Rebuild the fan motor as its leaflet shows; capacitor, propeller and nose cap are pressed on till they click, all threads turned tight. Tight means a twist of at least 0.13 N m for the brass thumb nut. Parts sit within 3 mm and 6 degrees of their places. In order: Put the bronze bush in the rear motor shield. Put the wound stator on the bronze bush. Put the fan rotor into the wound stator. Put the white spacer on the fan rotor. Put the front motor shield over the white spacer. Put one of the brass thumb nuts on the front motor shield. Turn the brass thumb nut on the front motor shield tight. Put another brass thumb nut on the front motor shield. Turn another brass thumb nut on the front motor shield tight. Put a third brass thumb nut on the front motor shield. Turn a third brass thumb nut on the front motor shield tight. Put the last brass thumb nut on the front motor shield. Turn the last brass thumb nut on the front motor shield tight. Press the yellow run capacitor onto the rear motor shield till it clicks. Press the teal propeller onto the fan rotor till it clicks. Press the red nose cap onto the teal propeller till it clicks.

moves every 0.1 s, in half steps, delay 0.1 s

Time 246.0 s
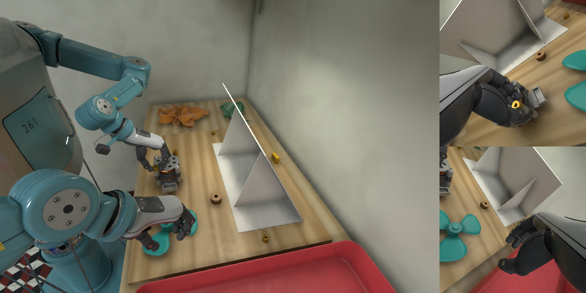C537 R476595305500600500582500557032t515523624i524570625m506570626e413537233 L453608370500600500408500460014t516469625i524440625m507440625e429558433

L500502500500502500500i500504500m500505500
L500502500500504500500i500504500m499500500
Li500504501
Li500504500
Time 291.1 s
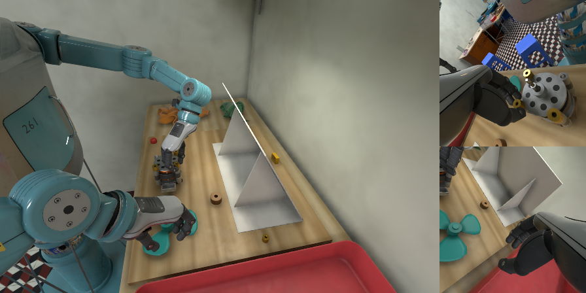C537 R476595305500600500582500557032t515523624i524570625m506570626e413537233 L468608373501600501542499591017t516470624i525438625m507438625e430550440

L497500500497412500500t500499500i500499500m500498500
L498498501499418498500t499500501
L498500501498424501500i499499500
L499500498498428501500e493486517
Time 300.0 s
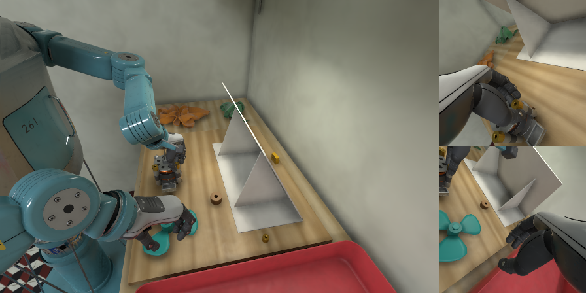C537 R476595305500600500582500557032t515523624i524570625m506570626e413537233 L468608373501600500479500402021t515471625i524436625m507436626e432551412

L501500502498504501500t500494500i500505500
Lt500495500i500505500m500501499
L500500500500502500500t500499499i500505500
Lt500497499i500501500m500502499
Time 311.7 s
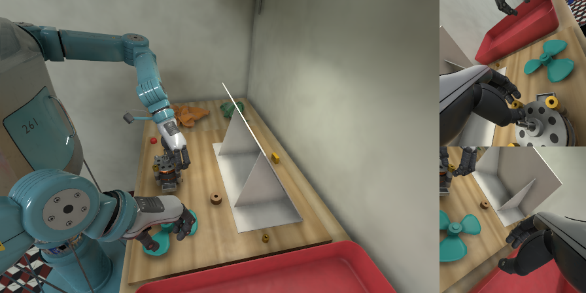C537 R476595305500600500582500557032t515523624i524570625m506570626e413537233 L468609373499600501419499558019t515470624i524436625m506436625e425548455

L503500500500394500500
L502500499502394499500
L500500500502394499500e520528411
L500500500503392500500
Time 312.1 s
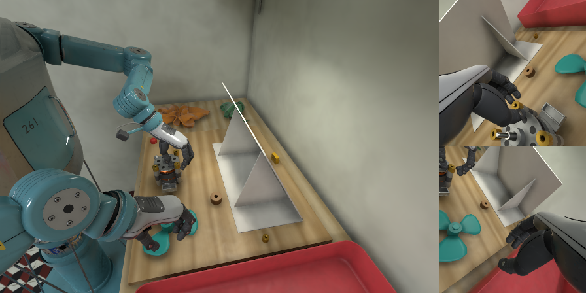C537 R476595305500600500582500557032t515523624i524570625m506570626e413537233 L469609373500600499400500496020t515471624i524436625m506436625e427555444

L498500501501398502500e514508406
L497500500501432502500i499500500
hold
L498502501
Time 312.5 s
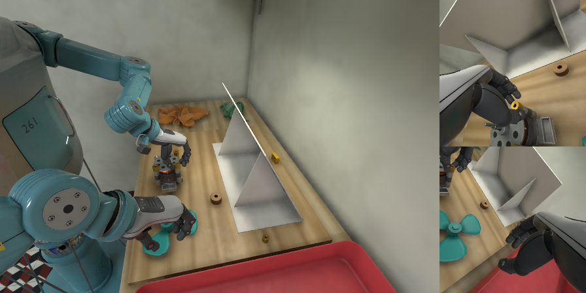C537 R476595304500600500582500557032t515523624i524570625m506570626e413537233 L469608373500600499425500434020t515471624i524436625m506436625e430557427

hold
Lt500498500i500502500m500502500e504492499
Lt500495500i500505500m500505500
Le506486500
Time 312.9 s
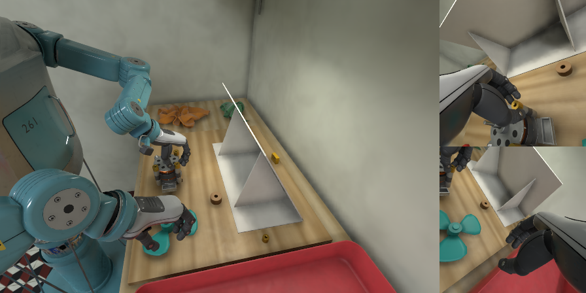C537 R476595305500600500582500557032t515523624i524570625m506570626e413537233 L469609373500600500426500433020t515471624i523436625m506436625e430557427

L500500500500502500500t500496500i500505500m500505500
L500500500500504500500t500501500i500505500m500501500e504484502
Li500505500
L500500500500502500500i500506500
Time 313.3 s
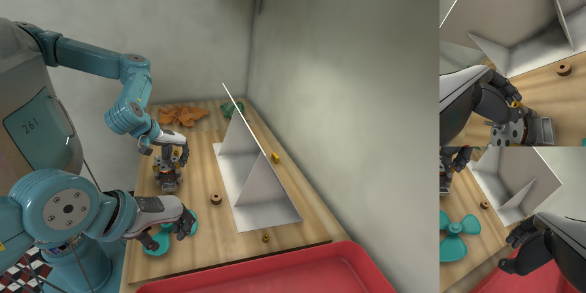C537 R476595305501600500582500557032t515523624i524570625m506570626e413537233 L469609373500600500425500434012t515468625i524442626m506440626e431554427

L500500500500504500500t500495499i500502499m500503499
Lt501490498i499503498m500505498
L500500500500502500500t501486496i499505497m500507497
L500500500500508500500t501488497m500506498
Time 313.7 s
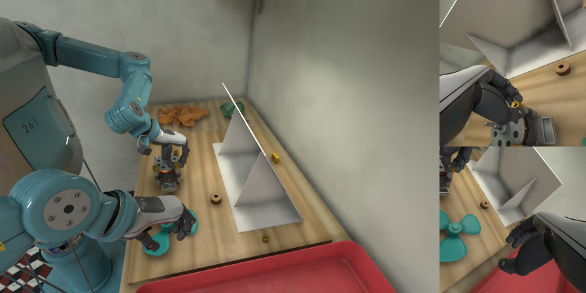C537 R476595305500600500582500557032t515523624i524570625m506570626e413537233 L469609373500600500423500436010t515468624i524444626m506441625e431553428

L502500499500542500500t500491497i499504498m500505498
L502500499500580500500
L500500500500602500500i499503499
L501500502500608500500t499489497i499503499
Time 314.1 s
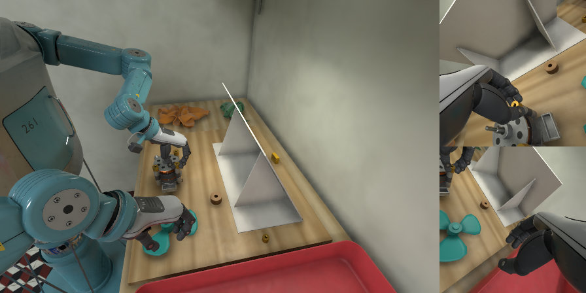C537 R476595305500600500582500557032t515523624i524570625m506570626e413537233 L469609373500600500408500462009t516467624i524445624m507441625e431552435

L501500502500608500500t497489496i499503499m499506497
L501500502498606501500t496488496e478466572
L501500502498600501500t494488496
L503500503498592501500t492489497i499504499
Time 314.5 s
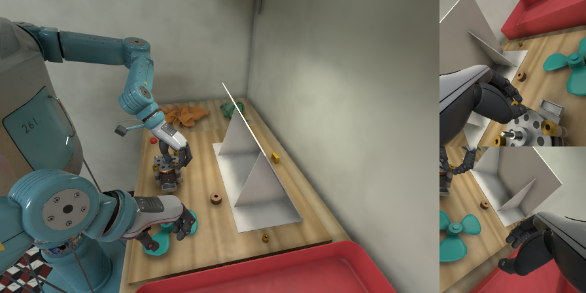C537 R476595305500600500582500557032t515523624i524570625m506570626e413537233 L468609373499600501408499539006t521465624i523445624m506442625e427546452

L504500505500582500500t492491497
L505498506499574498500
L507498505499568498500t490492497i500501500
L508498503497558500500
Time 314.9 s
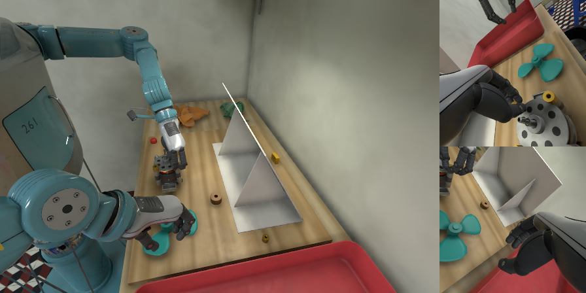C537 R476595304501600500582500557032t515523624i524570625m506570626e413537233 L468609373500600501448499585004t521463623i523447624m505442624e426539455

L508498503498534501500
L504498502500512500500i500502499
L504498502
hold
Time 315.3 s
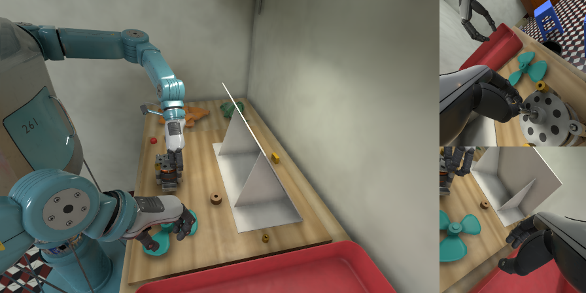C537 R476595305500600500582500557032t515523624i524570625m506570626e413537233 L468609373500600500473500596002t519461623i523448624m506442625e426541454

L505498503500490500500t494496498m500504498
L504498502500466500500t499499500i500499500m500501500
L504498502501446502500t500501500m500499500e495492510
L504498502500456500500t500501500i500498500m500499500
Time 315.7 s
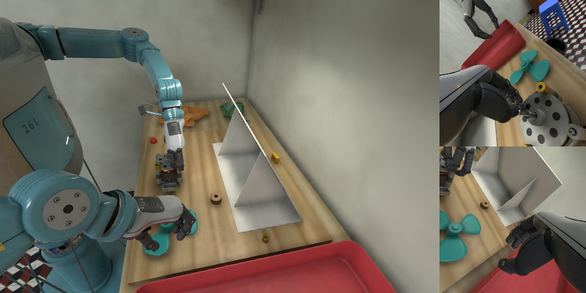C537 R476595305500600500582500557032t515523624i524570625m506570626e413537233 L468609373500600500463500593002t519462623i523448624m506441625e426539455

Lt499502499i500497500m500499499
L503500500500494500500t499502499i500497500m500498499
Lt497507500i501489501m500494500
L501500502500500500500t495509501i500488501m500494500
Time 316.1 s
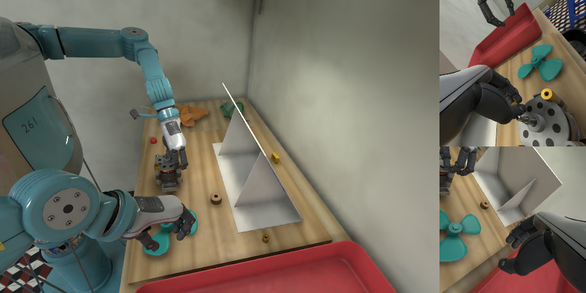C537 R476595305500600500582500557032t515523624i524570625m506570626e413537233 L468609373500600500446500584008t521465623i523445624m506439625e425540456

L501500502t493509501i500491501m500496501
Lt493507501i500496501
Lt497500501m501501501
Lt500495500i500499500m501501500
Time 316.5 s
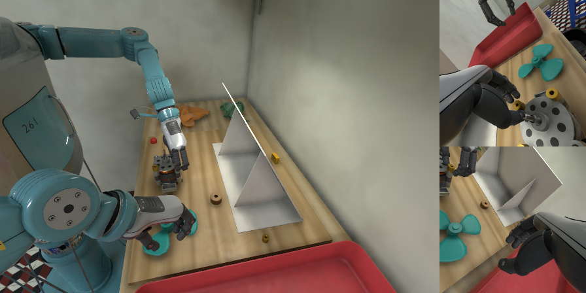C537 R476595305500600500582500557032t515523624i524570625m506570626e413537233 L469609373500600500446500584026t515475624i523434625m506433625e425540456

L500500500500498500500t502489499i500502500m500502499
Lt501496499i500501500
L500500500500496500500t501494499i500503500m500503499
L499500498500478500500t500501500i500501500m500501500
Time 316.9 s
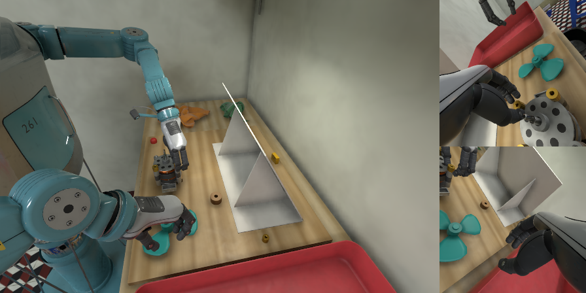C537 R476595305500600500582500557032t515523624i524570625m506570626e413537233 L469609373500600500445500583020t515470624i523435625m506435625e425540456

L499500498500458500500m500500501
L500500497500464500500t501502500
L502500499500484500500
hold
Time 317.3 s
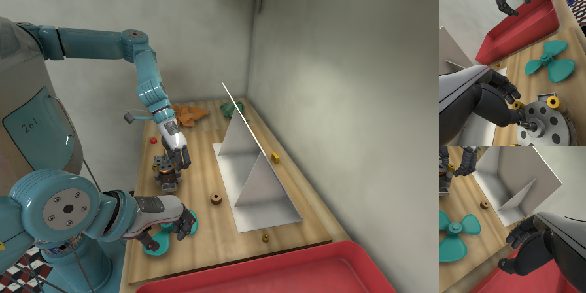C537 R476595305500600500582500557032t515523624i524570625m506570626e413537233 L469609373500600500428500570021t514471624i523436625m506435625e425542456

Lt501499500
Lt501500500i500501500m500502500
Lt500499500i500504500m500506500
hold
Li500505500m500506500
Li500505500m500506500
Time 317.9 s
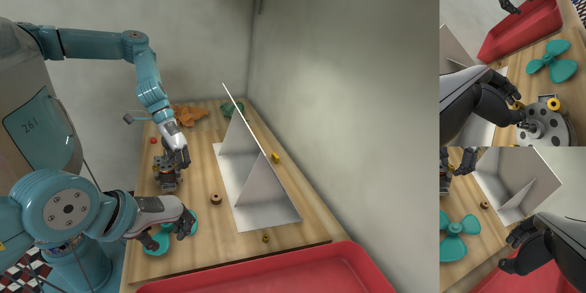C537 R476595305500600500582500557032t515523624i524570625m506570626e413537233 L469609373500600500428500569018t515472624i523439625m506440626e425542456

Li500505500m500506500
Li500505500m500506500
Li500505500m500501499
Lt501493499i500502499m500503498
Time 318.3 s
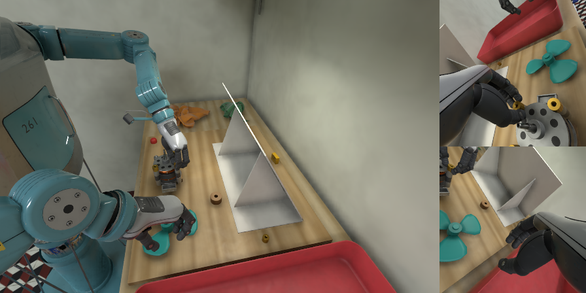C537 R476595305500600500582500557032t515523624i524570625m506570626e413537233 L469609373500600500428500569013t515472625i524444626m506445626e425542456

Lt501485496i499505497m500506496
Lt502482495i498506497m499508496
Lt501486496
Lt502486496
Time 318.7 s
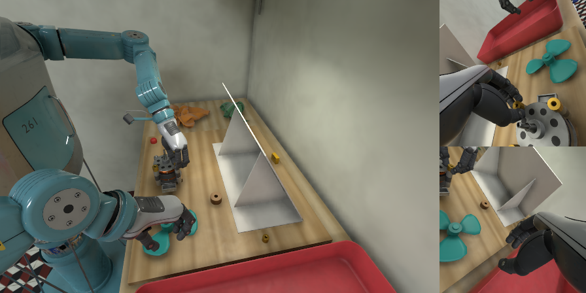C537 R476595305500600500582500557032t515523624i524570625m506570626e413537233 L469609373500600500428500569010t515470624i524445625m506446625e425542456

Li499507497
Lt502485496m500508497
Li499508497
L498500501500524500500t502484495m500508496
L497500500500554500500t503483495
L498500501500568500500t502482494i497508497m500509495
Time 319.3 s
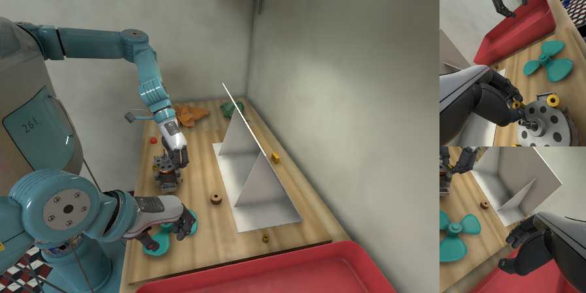C537 R476595305500600500582500557032t515523624i524570625m506570626e413537233 L469609373500600501442499581008t516469624i525445625m506446625e425540456

L498500501500568500500t501481494i497509497m500510495
L498498501497556500500t499482494i497510496
L497498500498530501500t496487496i498510496m499507496
L497498500500510500500t494488496m499506497
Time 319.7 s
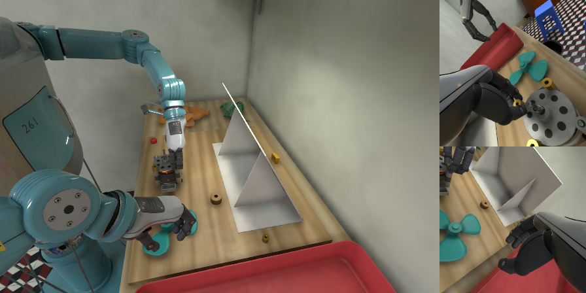C537 R476595304500600500582500557032t515523624i524570625m506570626e413537233 L469609373500600499475501597007t521468624i524443626m507448625e426542455

Lt493486496i497511496m499507497
Lt494484494i497512495m499507496
L498500501500508500500t494483494m499508496
L498500501503528500500t494483494
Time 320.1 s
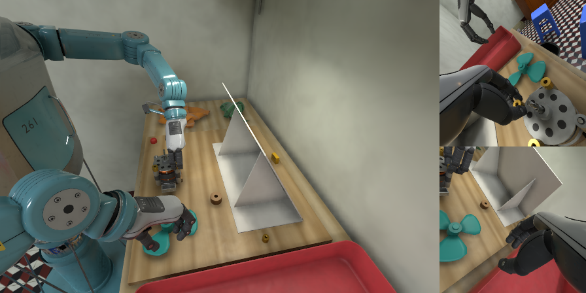C537 R476595305500600500582500557032t515523624i524570625m506570626e413537233 L468609373500600500477500597007t520468624i524444626m506448625e426543454

L498500501503538500500t493483494e507512481
L500500500500526500500
hold
hold
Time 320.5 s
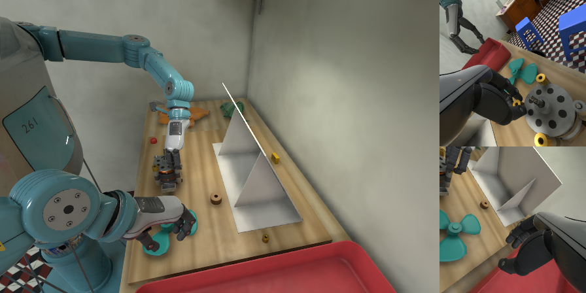C537 R476595304500600500582500557032t515523624i524570625m506570626e413537233 L468609373500600500496500600006t520467624i524444625m505449625e427545451

Lt491483494m501506496
L501498502500508500500
L500498503500530500500
L498498501500540500500
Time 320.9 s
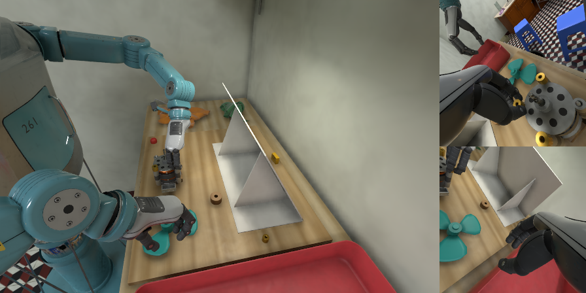C537 R476595304500600500582500557032t515523624i524570625m506570626e413537233 L469609373500600500501500600007t520467624i525443626m506448625e427545451

L497498500500526500500t490484494m499507497
hold
hold
hold
L500500500501518502500
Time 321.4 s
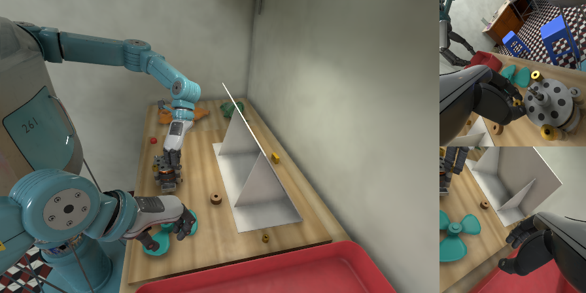C537 R476595305500600500582500557032t515523624i524570625m506570626e413537233 L468609373500600500516500599007t519467624i524443626m505449625e428548448

L500500500501532502500
L498500501500526500500
hold
Lt496483494i497515495
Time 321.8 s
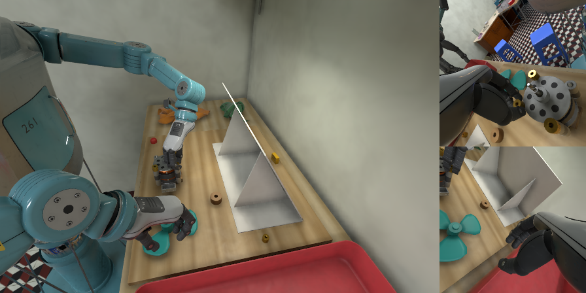C537 R476595304500600500582500557032t515523624i524570625m506570626e413537233 L468609373500600500531500595005t513467624i524443626m505450625e429549444

Lt501484495
Lt511486496i497511496m500505497
L500500503t507493498i498505498m500503498
L500502503501498502500t500499500i499500500m500501500
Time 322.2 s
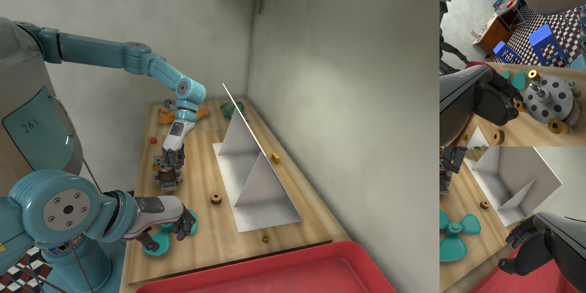C537 R476595304500600500582500557032t515523624i524570625m506570626e413537233 L468608373500600499532500595000t506462622i524446625m506452624e429549443

L498502504501486502500t499501500i500499500m500499500e499490514
L498502504502462499500t499501500i500499500
L498500504500454500500t500502499i500498499m500499499
L497498503498472501500t500503500i500498499m500498499
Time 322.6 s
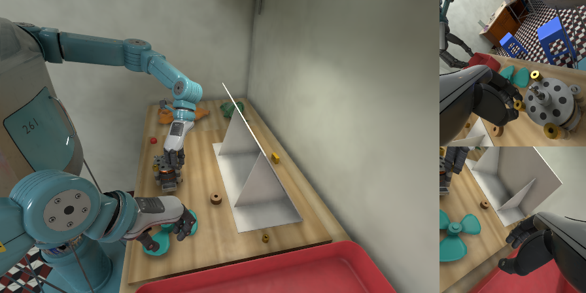C537 R476595304500600500582500557032t515523624i524570625m506570626e413537233 L469609373500600500516500599002t505464622i525443626m506450624e429547446

Lt504510501i500490499m500488500
L497500500500498500500t509515502i500487499m500481499
Lt508511502i499490500m500479500
L500500500t506504502i499496501m500489501
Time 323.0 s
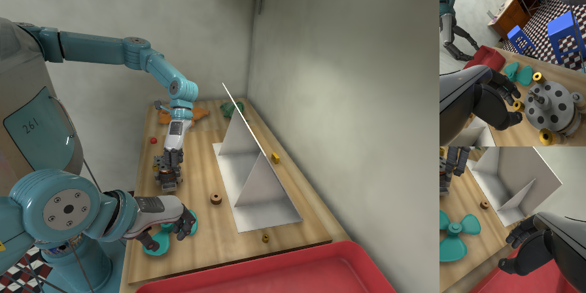C537 R476595305500600500582500557032t515523624i524570625m506570626e413537233 L468609373500600500508500600030t512477623i524431625m506432624e427546450

L500500500500484500500t503494501i499502501m500501501
L500502500500452500500i500504500m500503501
L498500501502432499500i500504500m500504500
L496500501500430500500t501498500i500503500m500504500
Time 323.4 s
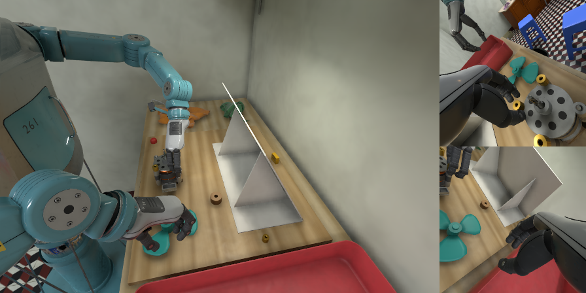C537 R476595305500600500582500557032t515523624i524570625m506570626e413537233 L468609373500600501485499599025t514472624i524433625m506431625e427544452

L494500500498436501500t501497499i500501500m500501500e495470515
L497498500498458501500t501490498i499504499m500504499
Lt502483495i499508498m500506498
L502500499t502484495m500507497
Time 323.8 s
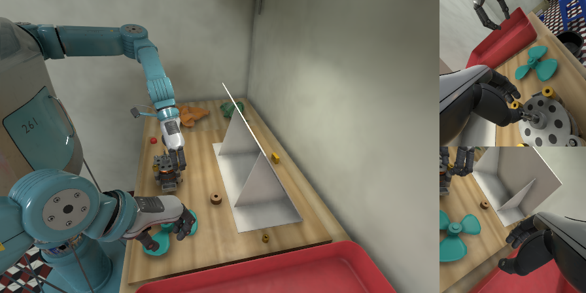C537 R476595305500600500582500557032t515523624i524570625m506570626e413537233 L467609374500600501450499587017t515467624i523437625m506435625e426538456

Lt499505501i501497501m500500501
Lt499504501i501497501m500497502
Lt500496499i500501500m500500501
Lt501485496i499507498m500505498
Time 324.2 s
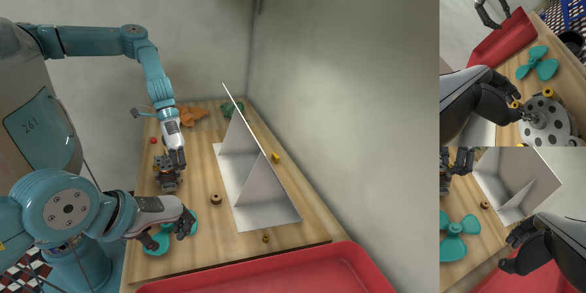C537 R476595305500600500582500557032t515523624i524570625m506570626e413537233 L467609373500600500450500587017t515469624i524437625m506436625e426538456

Lt501481494i499508497m500508497
Lt501482494i499507498m500507497
Lm500506498
hold
Lm500506498
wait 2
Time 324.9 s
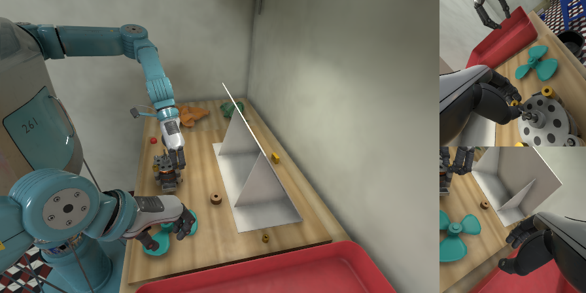C537 R476595305500600500582500557032t515523624i524570625m506570626e413537233 L467609374500600501450499587008t516464623i523443624m506439624e426538456

L503500500500528500500
L503500500500556500500
L503500497499558498500e501540489
L502500499497536500500
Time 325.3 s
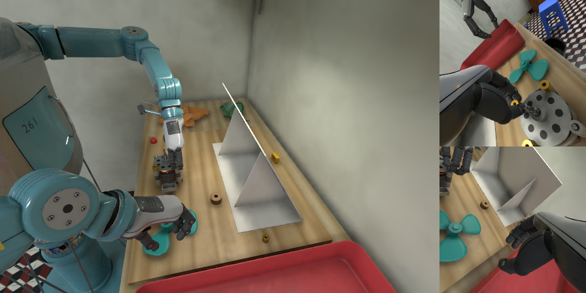C537 R476595305501600500582500557032t515523624i524570625m506570626e413537233 L468609374500600501473499596008t519464623i523443624m506440624e426539455

Lt496484494
hold
hold
L502500499500522500500
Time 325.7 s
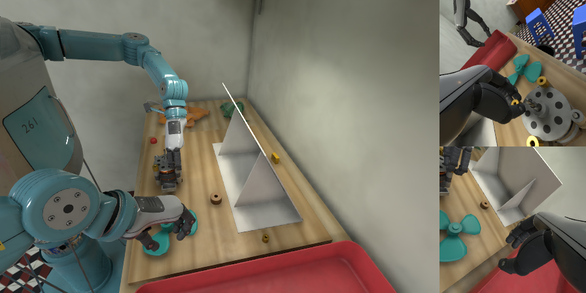C537 R476595305500600500582500557032t515523624i524570625m506570626e413537233 L468609374500600500482500598008t520464623i523442624m506440624e426544454

L500500500500542500500t494485495i499506498
L499500498500532500500
hold
hold
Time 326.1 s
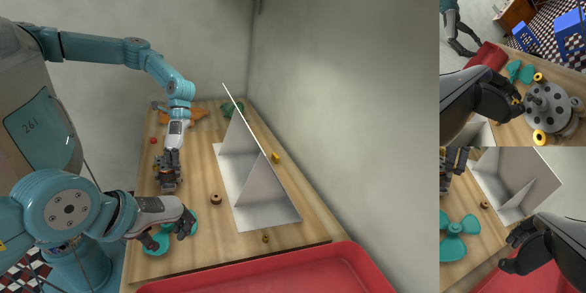C537 R476595305500600500582500557032t515523624i524570625m506570626e413537233 L468609374500600500502500600008t519463624i524441625m506440624e426547452

L499500498500524500500
L499500498500542500500
L499500498500532500500t493486494i499509497
L496500498501514502500
